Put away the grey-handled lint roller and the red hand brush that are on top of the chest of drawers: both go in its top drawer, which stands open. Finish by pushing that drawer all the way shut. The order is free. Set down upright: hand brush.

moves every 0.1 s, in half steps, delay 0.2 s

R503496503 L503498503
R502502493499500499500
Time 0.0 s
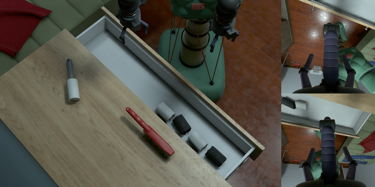C564 R481847489500600500400500503102e487738563 L568842475500600500400500503102e616740536

R503512479496502496494
R504530451491506490500
R503550419485510484489
R503566393481512479500 L501496501
R502578377479512476484
R503582368477514475500 L501496501
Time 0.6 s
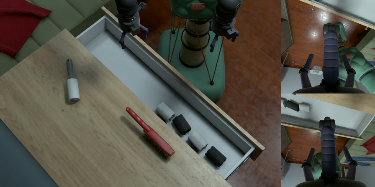C564 R481850483504600497400505506102e486741558 L568842475500600500400500503102e616740536

R501584367476514473486
R503584366473516470500
R503584366472518469500
R503582368468518467500
R502580371466520466500
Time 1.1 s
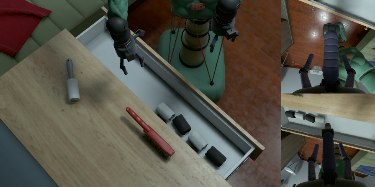C564 R481865461519597485403520512073e480756540 L568842475500600500400500503102e616740536

R502578377469518469500
R501578381476514476500
R501570397482510484500
R500560419
R501540448493504495500
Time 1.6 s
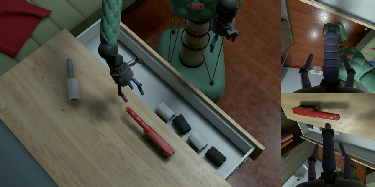C564 R481882434537586463412545517072e476777525 L568842475500600500400500503102e616740536

hold
R502506490
R501498499
hold
hold
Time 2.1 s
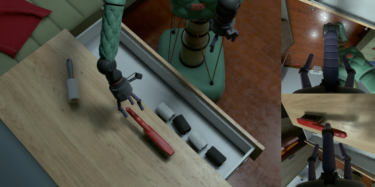C564 R481891423539582459415549517072e476790518 L568842475500600500400500503102e616740536

hold
hold
hold
R504492504
hold
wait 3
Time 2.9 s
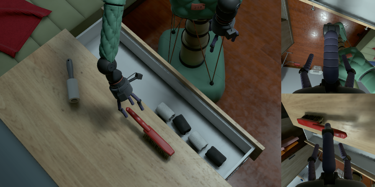C564 R481891423539582458415549517072e476790518 L568842475500600500400500503102e616740536

R509510495
R516528485
R527556473
R533572462
R533572465
R530558470
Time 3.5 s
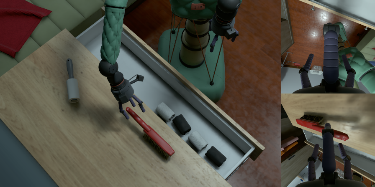C564 R483894421539582459415549517072e477794516 L568842475500600500400500503102e616740536

R519534483
R512514492
hold
R504498502499500499460
R503498503500500500460
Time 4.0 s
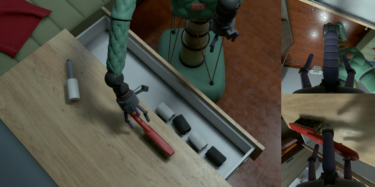C564 R488905416539582459415549517072e481805512 L568842475500600500400500503102e616740536

R503496503500500500460
hold
R501494501499500501460
R503496503500500500460
R503496503500500500476
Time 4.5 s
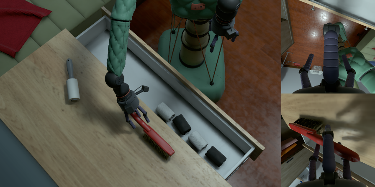C564 R488906416539582459415550517056e481805512 L568842475500600500400500503102e616740536

hold
hold
hold
R503494503
R501480504
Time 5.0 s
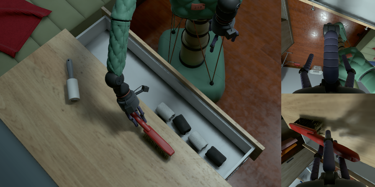C564 R488905416539582458415550517033e481805512 L568842475500600500400500503102e616740536

R500466506
R497450506
R497444506
R497456506
R500472506
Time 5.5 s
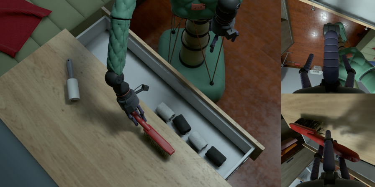C564 R488903416539583459415549517032e481803512 L568842475500600500400500503102e616740536

hold
R503492503497500497500
hold
hold
R500494503497500500500
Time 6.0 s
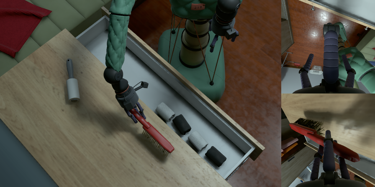C564 R487898416539582459415549517032e480799513 L568842475500600500400500503102e616740536

hold
hold
R499492520
R496490541
R489488577
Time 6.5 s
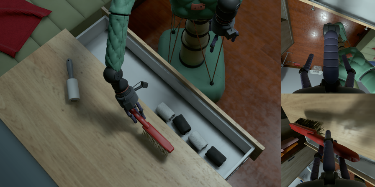C564 R487898416539582458415549517032e480799513 L568842475500600500400500503102e616740536

R483486612
R479486638
R475488652
R476490656
R476494659
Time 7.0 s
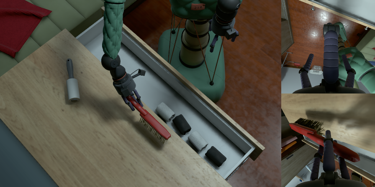C564 R484897430539582458415549517032e475788521 L568842475500600500400500503102e616740536

R475494660
R475496660
R475502660
R476510659
R476528653e464490568
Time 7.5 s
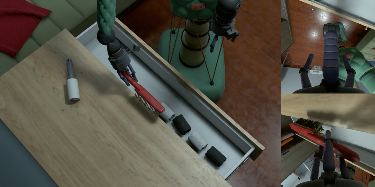C564 R479896460539582458415549517032e468776537 L568842475500600500400500503102e616740536

R478546646
R481576625
R486602601
R491628567
R497642538
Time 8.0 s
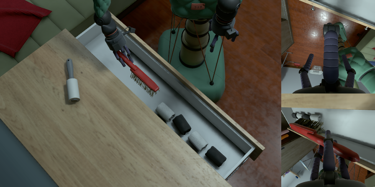C564 R474902488539582458415549517032e462774551 L568842475500600500400500503102e616740536

R500648518
R502646509
R503630506
R501610504
R501580504
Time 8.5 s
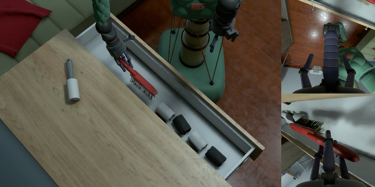C564 R472932496540582459415550517032e456796549 L568842475500600500400500503102e616740536

R501554501
R501528501
hold
hold
hold
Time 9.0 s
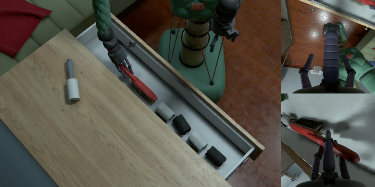C564 R472946496540581458415550516032e455812547 L568842475500600500400500503102e616740536

hold
R501496501499500499500
hold
hold
hold
hold
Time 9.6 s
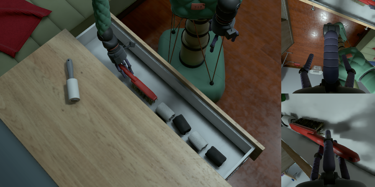C564 R472946496540581457415551516032e455813548 L568842475500600500400500503102e616740536

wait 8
R501496501500500500521
hold
hold
hold
hold
hold
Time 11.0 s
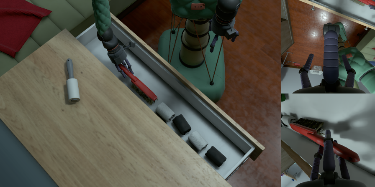C564 R472946496540581457415551516038e455813548 L568842475500600500400500503102e616740536

R500492506501500501500
R494480511503502503500
R491454514
R491414514
R492380512
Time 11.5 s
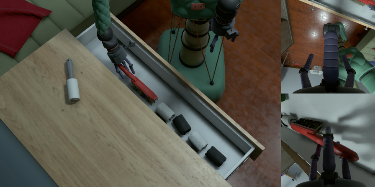C564 R472945497540581458415550516053e455812548 L568842475500600500400500503102e616740536

R493356507
R482352500501498501500
R459358494503494503500
R430376485510486508506
R402398481515478514500
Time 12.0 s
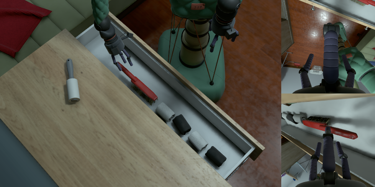C564 R470928498538582458415549518053e456792552 L568842475500600500400500503102e616740536

R378422475522470521518
R364440474523468525500
R353452471523468525513
R349458472523468525500
R347460471523468525500
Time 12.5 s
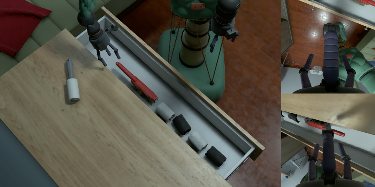C564 R452906494536588470409540509072e456778552 L568842475500600500400500503102e616740536

R347462471523468525500
R347462471521470527500
R350462471521470527500
R365464473519474524500
R393470480515478519500
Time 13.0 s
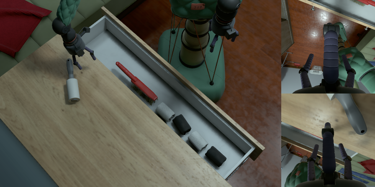C564 R426900489527596488404526495075e453785546 L568842475500600500400500503102e616740536

R428480486511484515500
R461488495
R483492499
hold
R501496501
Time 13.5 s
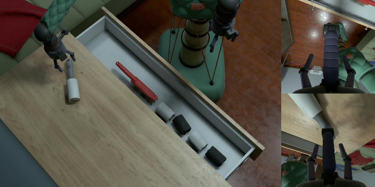C564 R403895484515599502403515482075e451797539 L568842475500600500400500503102e616740536

hold
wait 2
R506514503
R510534502
R515566502500502500500
R520584501
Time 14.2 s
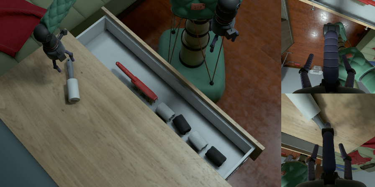C564 R402895484513599502403514482075e451798539 L568842475500600500400500503102e616740536

R518584502
R515568502
R510540502
hold
R504506502
